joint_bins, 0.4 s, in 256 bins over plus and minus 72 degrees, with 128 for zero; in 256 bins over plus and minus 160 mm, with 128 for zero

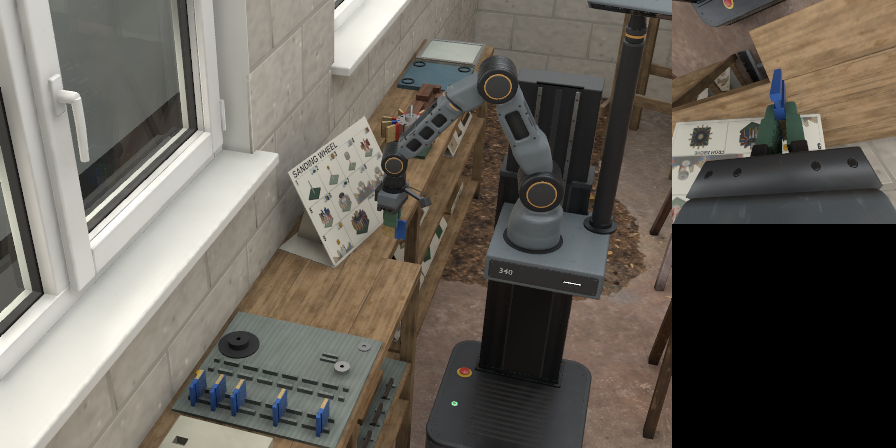R joints 79 19 121 0 39 18, 133 -374 153, 0 -1 -100, 99 -12 0, 10. Torso joints 489. Base. Camera 2156 141 1437, -81 -27 -53, -32 95 0

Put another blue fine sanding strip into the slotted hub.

128 128 128 128 128 128 1 128 35 128 128
